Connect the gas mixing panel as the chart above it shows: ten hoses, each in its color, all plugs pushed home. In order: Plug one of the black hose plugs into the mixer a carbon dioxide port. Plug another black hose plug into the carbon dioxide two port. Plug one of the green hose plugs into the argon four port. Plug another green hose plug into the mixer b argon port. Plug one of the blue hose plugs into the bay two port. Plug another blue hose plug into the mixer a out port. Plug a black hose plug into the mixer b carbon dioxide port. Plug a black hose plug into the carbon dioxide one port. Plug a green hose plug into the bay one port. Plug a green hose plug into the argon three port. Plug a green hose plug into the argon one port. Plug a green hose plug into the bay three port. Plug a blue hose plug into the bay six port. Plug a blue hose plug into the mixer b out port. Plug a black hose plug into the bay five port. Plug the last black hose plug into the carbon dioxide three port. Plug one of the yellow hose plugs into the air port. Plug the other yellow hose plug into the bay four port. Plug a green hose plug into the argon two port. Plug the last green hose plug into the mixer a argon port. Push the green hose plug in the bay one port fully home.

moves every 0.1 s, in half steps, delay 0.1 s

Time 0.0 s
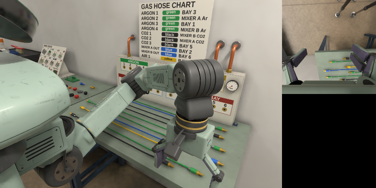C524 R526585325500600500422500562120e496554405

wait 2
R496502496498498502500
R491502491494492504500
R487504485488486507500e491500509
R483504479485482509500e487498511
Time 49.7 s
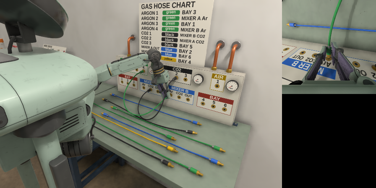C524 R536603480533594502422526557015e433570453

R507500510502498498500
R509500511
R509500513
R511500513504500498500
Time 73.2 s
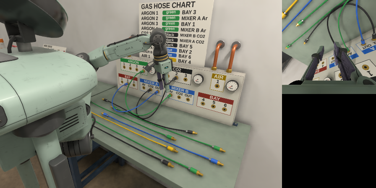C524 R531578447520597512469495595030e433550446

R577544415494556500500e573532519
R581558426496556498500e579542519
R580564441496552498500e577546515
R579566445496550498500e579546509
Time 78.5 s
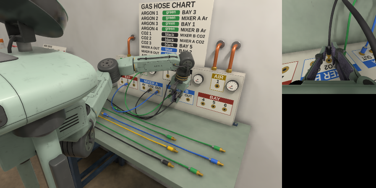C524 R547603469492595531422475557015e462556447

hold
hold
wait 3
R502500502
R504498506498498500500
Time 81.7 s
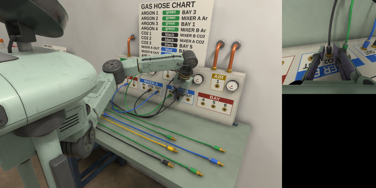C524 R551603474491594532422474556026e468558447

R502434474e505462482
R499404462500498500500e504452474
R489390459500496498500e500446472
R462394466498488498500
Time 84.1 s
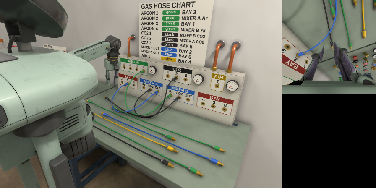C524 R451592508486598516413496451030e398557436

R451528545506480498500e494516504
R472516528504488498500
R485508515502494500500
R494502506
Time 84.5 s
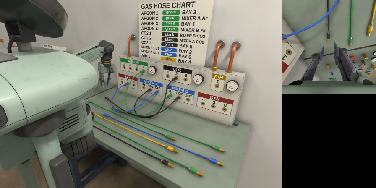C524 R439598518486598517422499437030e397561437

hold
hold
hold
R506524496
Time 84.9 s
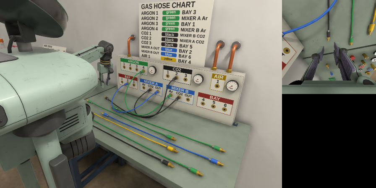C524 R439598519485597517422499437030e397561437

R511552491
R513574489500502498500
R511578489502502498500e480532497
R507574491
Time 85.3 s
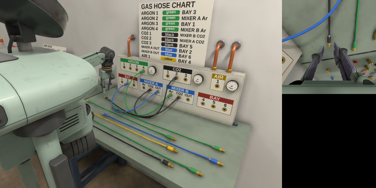C524 R441609517486598517422500438030e395566437

R506564494
R504544498
R500526498
R500512500
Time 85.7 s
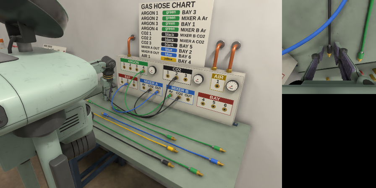C524 R442621516486597518422500438030e392571437

hold
hold
R500502500500500500470
hold
hold
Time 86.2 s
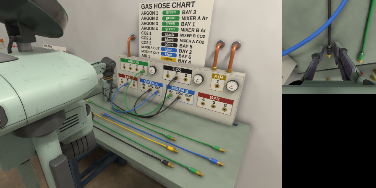C524 R442622516486597518422500438029e392572437

hold
hold
hold
hold
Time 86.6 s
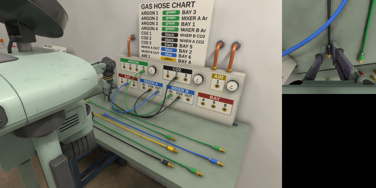C524 R442622516486597518422500438015e392572437

hold
hold
hold
R498466496500504500500
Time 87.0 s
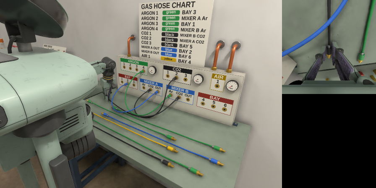C524 R442622516486597518422500438015e391572437

R493432486500508500500e495464486
R479414459e476452466
R465420428e454456447
R454432405e439466430
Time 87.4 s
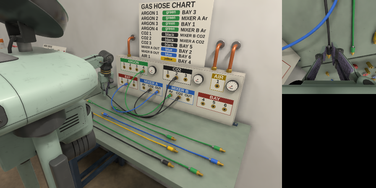C524 R439609510487597519420501441015e390567434

R451444395e437474424
R455456389498498500500e438480418
R462458386e447482419
R484462381e459482429
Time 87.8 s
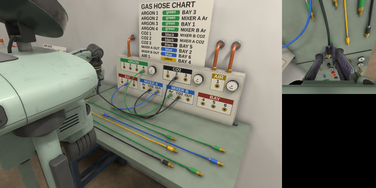C524 R430598489487597520420501440015e377561418

R512466383496502500500e472482444
R547472389496506500500e492476466
R572478401496508500500e507474491
R592484410496510500500
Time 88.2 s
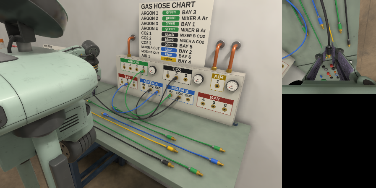C524 R434591466487597519418501442015e370557406

R601488419498512500500e533480538
R603490423498512500500e542492559
R603490425498512498500e553502575
R605488423498512498500e565494578
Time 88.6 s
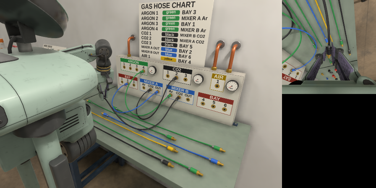C524 R454589450488597520414500449015e376553412

R607488425498512498500e580490581
R608486433498516500500e593482576
R613484448498522498500
R619478478498534498500
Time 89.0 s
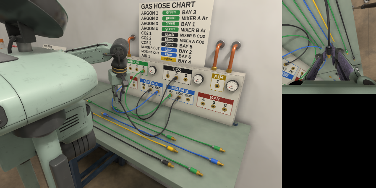C524 R475586436490597521409499458015e392550427

R617474512498544498500
R609470549498554498500
R595470576500558498500e573512541
R584468593500560498500e558510528
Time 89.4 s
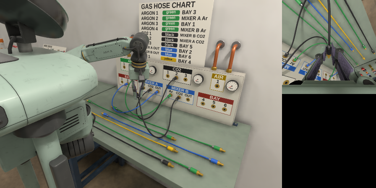C524 R498580440496598521401499488015e413546438

R579468599500560498500e558512526
R577472601500558498500e562520528
R575476603502556498500e568522528
R575484603502552498500e572522523
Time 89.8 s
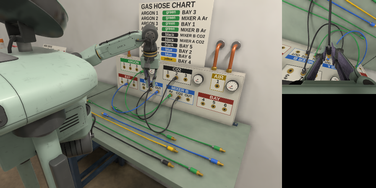C524 R514574460506598519404500529015e426549444

R573492599502548498500e573518517
R562502582502536500500e565514512
R546508561504524500500e547512507
R526508536504512498500
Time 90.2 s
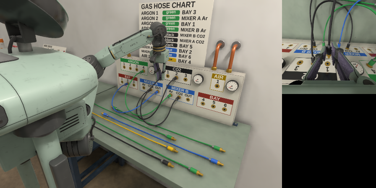C524 R527573478511598516417500556015e441552448

R513506521502508498500
R505504510
hold
R502500500
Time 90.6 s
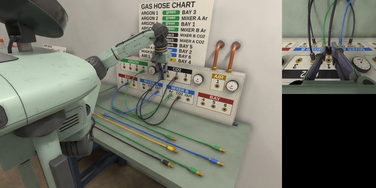C524 R530574481513598517420500560015e444554448

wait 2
R500500502
R502500504
R505498508500498500500
R507498510
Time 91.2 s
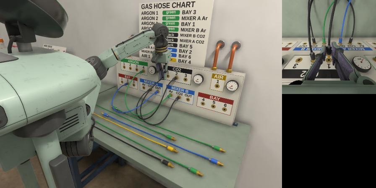C524 R530574482513598517420500560015e445554448

R507498510
R507500510
R507500510
R509500509502500500500
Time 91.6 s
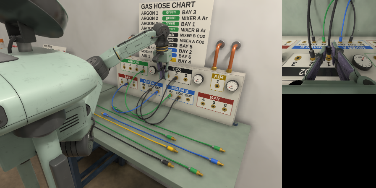C524 R531574484512598517419500559015e447554448

R509500509
R507500512502500498500
R509500513
R509500513504498498500
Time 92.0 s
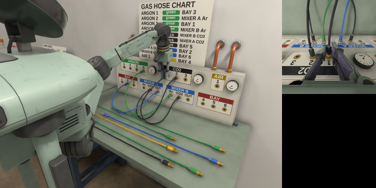C524 R533574485512598517419500559015e449554448

R509500513504498498500
R511500517
R511500517504500496500
hold
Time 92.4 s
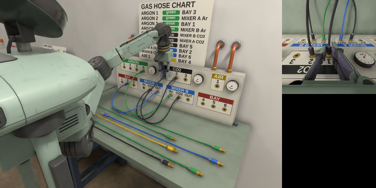C524 R534574486512598517419500559015e450554448

R507500512
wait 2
R505500508502500498500
R500500504500500500511
R500500502
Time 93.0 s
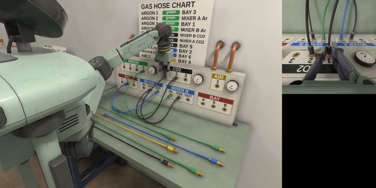C524 R534574487512598517419500559015e451554448

hold
hold
R496494498502496500500
R483474487500484500500e487478491
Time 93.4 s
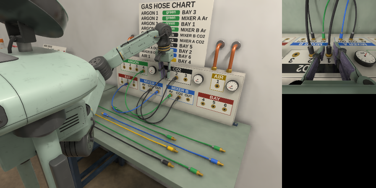C524 R534574487512598517419500559026e451554448

R464452472500470500500e475464484
R429456463500456500500e443466484
R399476459500446500500e409478486
R381502462500442500500e391490487
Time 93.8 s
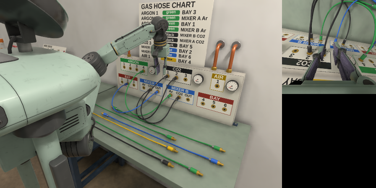C524 R524566481508598520407500538026e445549446

R377514462500444500504e389498483
R376526468498444500500e390504479
R376534474498444500500e394508473
R381544486498442502500e404512470
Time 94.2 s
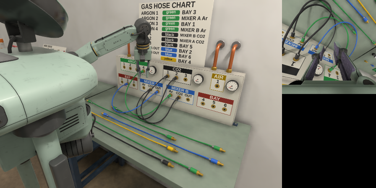C524 R499569474500597523400500499030e422548442

R382554498498436502500e410518468
R391562513498436500500e422520471
R399570525498434500500e432522472
R404580534498434500500
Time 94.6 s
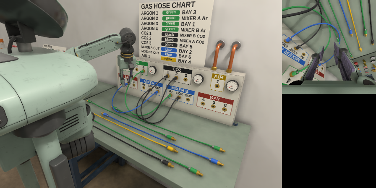C524 R476581475491597521410501457030e403551436

R412578540500436502500
R430566537500448502500
R452546527500462502500
R471528516500478500500
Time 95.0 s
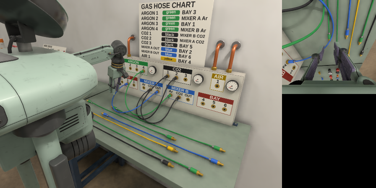C524 R460595482483597515435500424030e393557432

R484514507500488500500
R494506502
hold
hold
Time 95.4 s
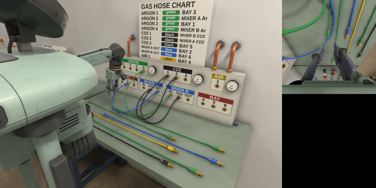C524 R457598484482597513441500419030e392559432

hold
R481514517502504500500e489504493
R462532535502506500500e479516491
R449548545500506500500e473530492
R449554545500506500500e476536496
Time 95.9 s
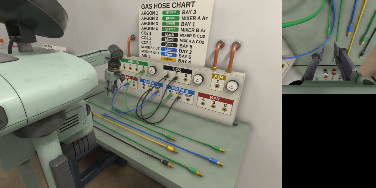C524 R453601487482597514440500420030e390560431

R455564541500506500500e476538494
R460572535500506500500
R477568522
R492556507
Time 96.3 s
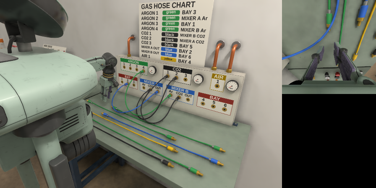C524 R444614495482597514436500423030e385568430

R513534489502500500500
R528514476
R538502469e508492505
R542500465
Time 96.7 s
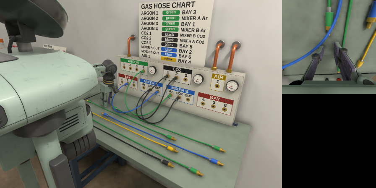C524 R445622494483597515436500423030e384572431

R542502465
R542502465
R542502465
R538502469e513494509
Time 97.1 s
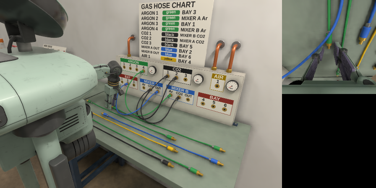C524 R454622487482597515436500423030e387571433

R530502476
R521502483
R511502489
R504502496500500500470
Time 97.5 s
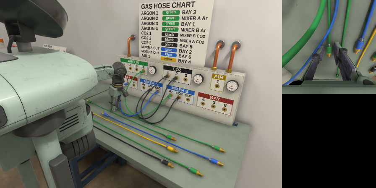C524 R460622482482597515436500423030e389570434

hold
hold
R500502502
hold
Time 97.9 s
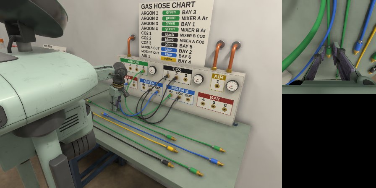C524 R460622481482597515436500423018e389570435

hold
hold
hold
hold
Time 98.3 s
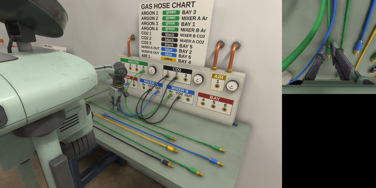C524 R460622481482597515436500423015e389570435

hold
R485472509500504500500
R465444522500510500500
R441432542500528498500e472482470
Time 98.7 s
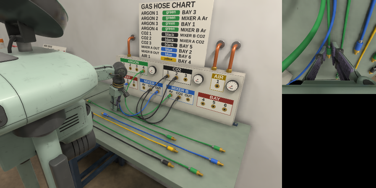C524 R460620482482597515435500424015e389569434

R430444557500548498500e468494468
R430456567500560500500e470506474
R441466572500566500500e481512485
R461476573500566502500e496512500
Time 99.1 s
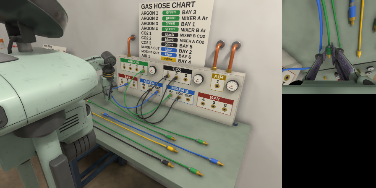C524 R446608493489598519416501446015e383568428

R479480572502566502500e509512513
R497482574502568500500e522510525
R509484576502570500500e532508532
R521486577502568500500e543506537
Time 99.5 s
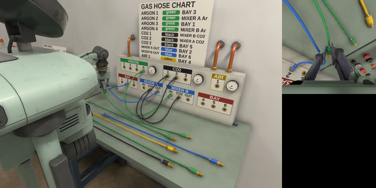C524 R441603508498598521400501490015e384570430

R531488578502566500500e557502546
R544494585502566500500e574502553
R550502585502560502500e588504556
R551508573502546502500e585502548
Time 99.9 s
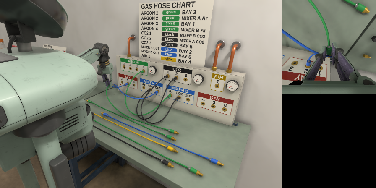C524 R446601524509598519407501536015e396571440

R544510553502530502500e570500535
R528506530502516502500e541496515
R517504515502508500500e521500509
hold
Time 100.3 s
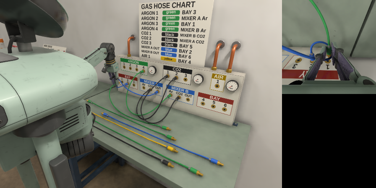C524 R454602535513598517418501557015e411571447

hold
hold
R500500502
hold
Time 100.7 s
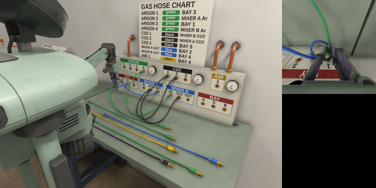C524 R456603536513598517419500559015e411571448

hold
hold
hold
hold
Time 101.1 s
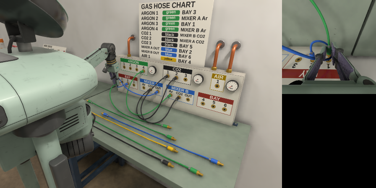C524 R456603536513598517419501559015e411571448

hold
hold
hold
R504500502500502500500
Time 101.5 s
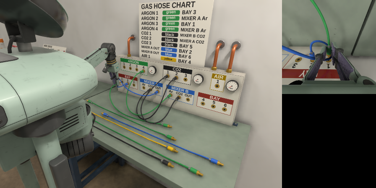C524 R456603536513598517419501559015e411571448

R508498505
R511498507500504500500
R509498507
R505500510
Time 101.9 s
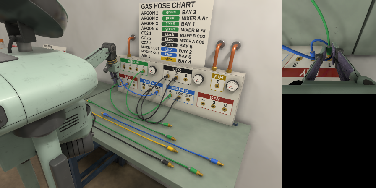C524 R457602537514598517420501560015e413571448

R507500510
R507500510
R509500509
R511500511502500498500
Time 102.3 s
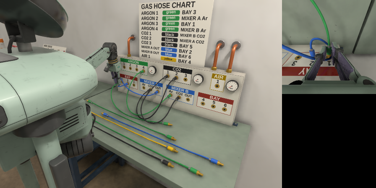C524 R458602539513598517420500560015e416571449

R511502513
R511502513504500498500
R513502513
R515502515
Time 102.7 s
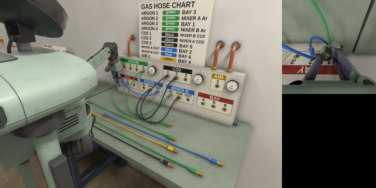C524 R459602540513598517420501560015e419571450

R513502515
hold
R511502511
hold
